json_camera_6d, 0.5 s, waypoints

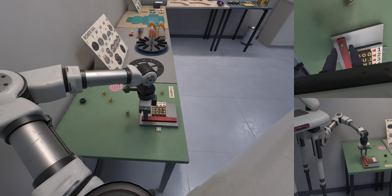R -4 75 636, 0 70 71, 9 -71 70, 31. Base. Camera 573, 0 -69 -72
{"arm": {"position": [-0.004, 0.075, 0.636], "rotation": [-0.996, -0.060, 0.060, 0.085, -0.710, 0.699], "gripper": 0.031}, "base": [0.000, 0.000, 0.000]}

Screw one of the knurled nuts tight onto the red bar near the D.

{"arm": {"position": [-0.106, 0.044, 0.660], "rotation": [-0.696, -0.509, 0.506, 0.718, -0.499, 0.486], "gripper": 0.054}, "base": [0.000, 0.000, 0.000]}
